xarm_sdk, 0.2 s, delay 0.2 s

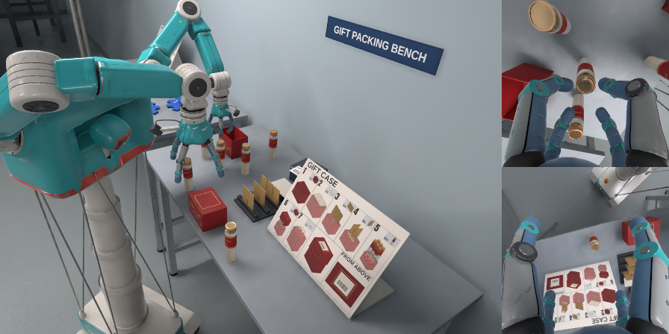R 468 -37 416, 0 0 -100, 0 100 0, 126, tips 0 -73 123, 72 0 123, 0 72 123, -72 0 123. L 207 481 202, 3 -2 -100, 55 -83 3, 45, tips 0 30 123, 28 0 123, 0 -29 123, -29 0 123. Base. Camera 934 -639 916, -38 74 -56, 88 48 4
right.set_servo_cartesian([468.1, -36.9, 416.5, -180.0, -0.1, 180.0])
right.set_gripper_position(850)
right.move_thumb(0.0, -72.6, 123.2)
right.move_index(72.4, 0.0, 123.3)
right.move_middle(0.0, 72.4, 123.3)
right.move_ring(-72.4, 0.0, 123.3)
left.set_servo_cartesian([207.4, 481.4, 201.9, 178.3, -0.9, 33.5])
left.set_gripper_position(304)
left.move_thumb(0.0, 30.0, 122.5)
left.move_index(28.4, 0.0, 122.5)
left.move_middle(0.0, -28.6, 122.6)
left.move_ring(-28.5, 0.0, 122.5)
base.move(0.0, 0.0, 0.0)

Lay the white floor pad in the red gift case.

right.set_servo_cartesian([468.4, -36.8, 416.4, -180.0, 0.0, 180.0])
right.move_thumb(0.0, -72.5, 123.2)
left.set_servo_cartesian([272.5, 489.5, 223.6, 168.6, -7.3, 29.5])
left.set_gripper_position(325)
left.move_thumb(0.0, 31.2, 123.5)
left.move_index(30.6, 0.0, 123.5)
left.move_middle(0.0, -30.6, 123.6)
left.move_ring(-30.7, 0.0, 123.5)
